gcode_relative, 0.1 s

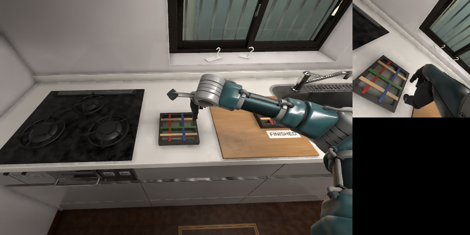R 561 -91 152, 0 0 -100, 100 -1 0, 21, tips 15 21 124, 15 72 125, 6 43 74, -10 40 66, -22 39 60. Base. Head -2 47. Camera 133 -6 596, 68 -2 -74, -3 -100 0

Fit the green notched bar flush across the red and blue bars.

M2
